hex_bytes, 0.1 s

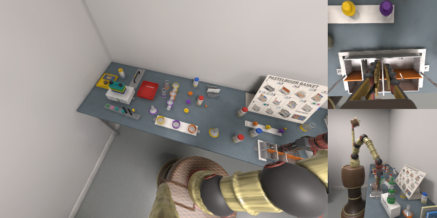R 800 833 140, 0 100 1, 96 0 -29, 13. Base. Camera 896, 0 88 47, 100 0 0

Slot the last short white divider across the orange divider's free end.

7FE8037B3800800800E6C800800800
